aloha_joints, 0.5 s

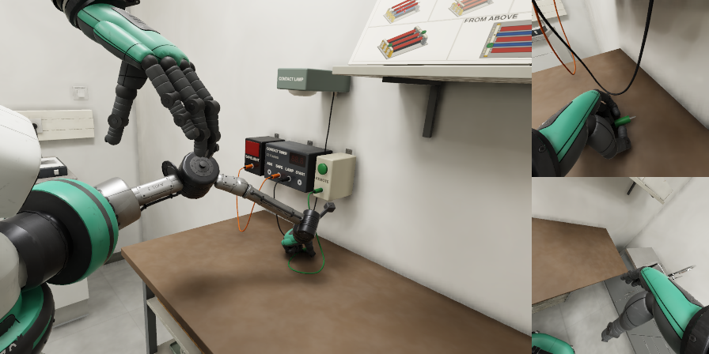R joints 161 11 -81 77 -71 107 -110, 361 49 463, 0 0 -100, 100 0 0, 96, tips 15 -12 123, 21 106 124, 4 106 125, -13 107 122, -28 104 102. L joints -48 122 20 61 80 -72 153, 488 720 -3, 29 36 -88, 76 -65 -1, 10, tips 18 -29 106, 18 -65 108, 7 -43 74, -10 -40 66, -21 -39 59. Torso joints 181. Base. Camera 554 -296 531, -19 94 -27, 98 21 5
[-0.846, 2.122, 0.345, 1.071, 1.395, -1.256, 2.662, 0.11, 0.018, -0.029, 0.106, 0.018, -0.065, 0.108, 0.007, -0.043, 0.074, -0.010, -0.040, 0.066, -0.021, -0.039, 0.059, 2.811, 0.193, -1.421, 1.339, -1.236, 1.864, -1.917, 1.00, 0.015, -0.012, 0.123, 0.021, 0.106, 0.124, 0.004, 0.106, 0.125, -0.013, 0.107, 0.122, -0.028, 0.104, 0.102, 0.181, 0.000, 0.000, 0.000]

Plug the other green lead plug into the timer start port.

[-0.845, 2.119, 0.343, 1.071, 1.393, -1.254, 2.660, 0.09, 0.017, -0.031, 0.106, 0.018, -0.062, 0.108, 0.006, -0.043, 0.073, -0.010, -0.040, 0.066, -0.021, -0.039, 0.059, 2.812, 0.191, -1.421, 1.336, -1.236, 1.865, -1.918, 1.00, 0.015, -0.012, 0.123, 0.021, 0.106, 0.124, 0.004, 0.106, 0.125, -0.013, 0.107, 0.122, -0.028, 0.104, 0.102, 0.181, 0.000, 0.000, 0.000]
